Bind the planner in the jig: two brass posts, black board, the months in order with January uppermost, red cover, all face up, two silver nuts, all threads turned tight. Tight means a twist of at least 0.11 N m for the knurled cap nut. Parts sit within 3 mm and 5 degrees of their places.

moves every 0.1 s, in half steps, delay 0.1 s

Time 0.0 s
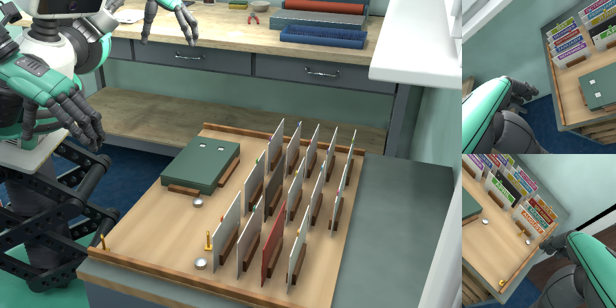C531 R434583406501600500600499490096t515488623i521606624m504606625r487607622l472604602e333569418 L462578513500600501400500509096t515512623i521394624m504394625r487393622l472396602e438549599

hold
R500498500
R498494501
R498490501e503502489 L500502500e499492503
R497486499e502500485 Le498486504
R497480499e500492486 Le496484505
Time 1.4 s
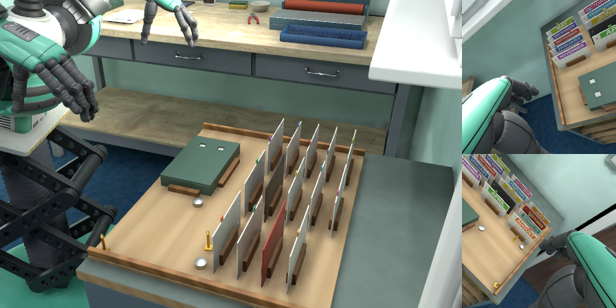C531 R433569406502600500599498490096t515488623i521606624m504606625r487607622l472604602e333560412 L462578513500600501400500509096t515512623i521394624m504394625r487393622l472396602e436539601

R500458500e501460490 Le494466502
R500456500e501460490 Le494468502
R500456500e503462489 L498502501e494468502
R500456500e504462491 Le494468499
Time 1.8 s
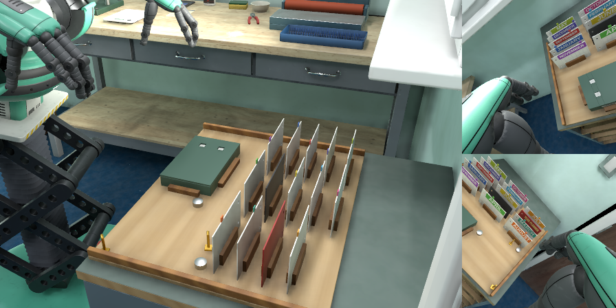C531 R433560406502600500599498490096t515488623i521606624m504606625r487607622l472604602e334551410 L462578513500600501400500509096t515512623i521394624m504394625r487393622l472396602e434531602

R501456502e504462491 Le494468499
R500456500e504462491 Le496468498
R500456500e502460492 Le496466498
R500458500e501458494 L497500499e495466496
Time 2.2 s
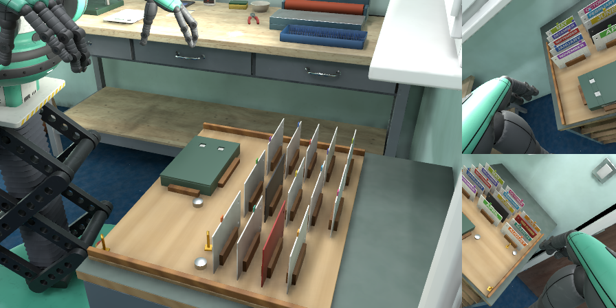C531 R433550406502600500599498490096t515488623i521606624m504606625r487607622l472604602e334543408 L462578513500600501400500509096t515512623i521394624m504394625r487393622l472396602e433524602

R500460500e503462493 Le495468496
R502462499e503464493 Le498470497
R503462501500500500500e501460494 Le498468497
R501464502e498458497 L500498500e497468495
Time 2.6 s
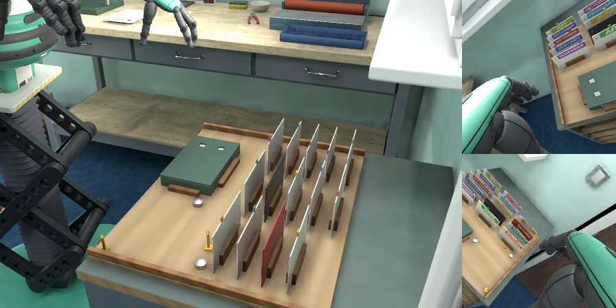C531 R433541405502600500599498490096t515488623i521606624m504606625r487607622l472604602e335534406 L462578513501600501400500509096t515512623i521394624m504394625r487393622l472396602e433517601

R500468500e498464497 Le498472494
R500472500e501470497 Le500478496
R500474500e502476496 Le500482496
R501478502e503480498 Le499486498
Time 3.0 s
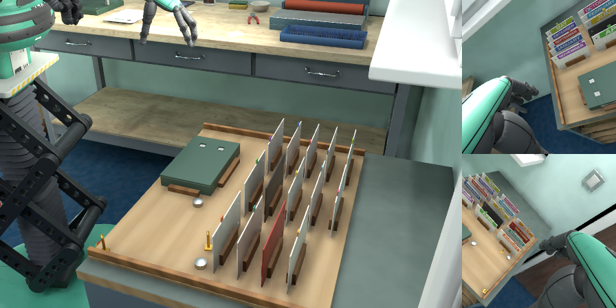C531 R433534406502600500599498490096t515488623i521606624m504606625r487607622l472604602e335526405 L462578513501600501400501509096t515512623i521394624m504394625r487393622l472396602e432511599

R501480502e503482498 L500496500e499486498
R500484500e503488498 Le499490498
R500486500500500500500e502490499
R500494500e502494499
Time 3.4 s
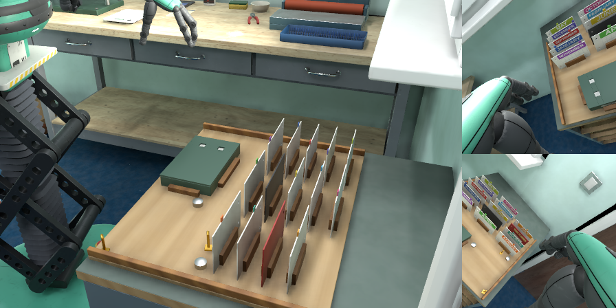C531 R434530406501600500599499490096t515488623i521606624m504606625r487607622l472604602e335523405 L462578513501600501400501509096t515512623i521394624m504394625r487393622l472396602e432508599

hold
hold
hold
hold
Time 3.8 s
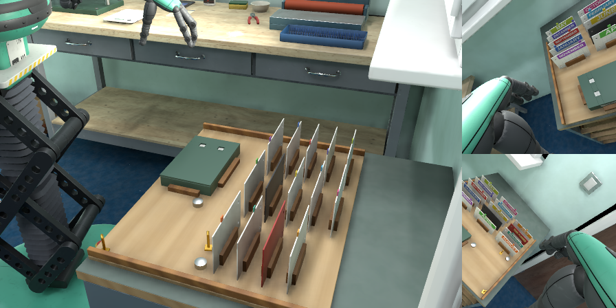C531 R434530406501600500600499490096t515488623i521606624m504606625r487607622l472604602e335522405 L462578513501600501400501509096t515512623i521394624m504394625r487393622l472396602e432507599

B501499501
B504492504
B510480511
L503500493501500502500 B517467518
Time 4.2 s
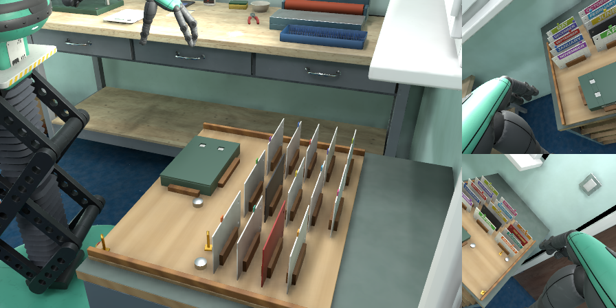C531 R435529405501600500600499491096t515488623i521606624m504606625r487607622l472604602e336522403 L462578513501600500400501508096t515512623i521394624m504394625r487393622l472396602e432507598

B523457524
B526450527
B527448529
B526450528
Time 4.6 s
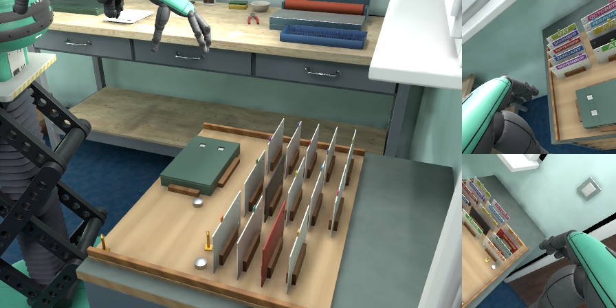C531 R453530390501600500600499498096t515488623i521606624m504606625r487607622l472604602e352522384 L472578499500600501400500501096t515512623i521394624m504394625r487393622l472396602e435507585

B523457525
B518466520
B512477513
B505489506
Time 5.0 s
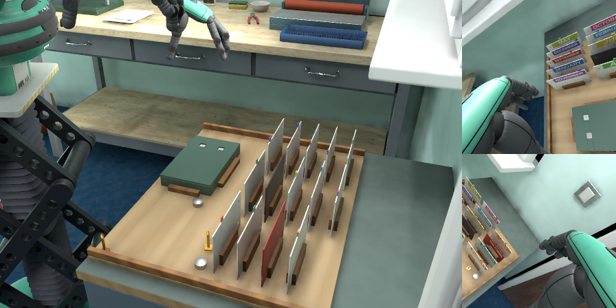C531 R471530378501600501600499505096t515488623i521606624m504606625r487607622l472604602e372522364 L482578489500600501400500494096t515512623i521394624m504394625r487393622l472396602e439507570

hold
hold
hold
hold
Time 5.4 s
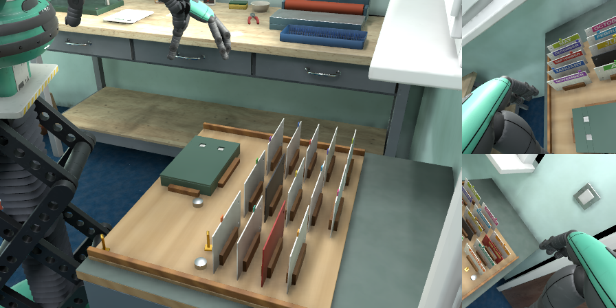C531 R471529379501600500600499506096t515488623i521606624m504606625r487607622l472604602e374522362 L482578489500600501400500493096t515512623i521394624m504394625r487393622l472396602e440507568

hold
hold
hold
hold
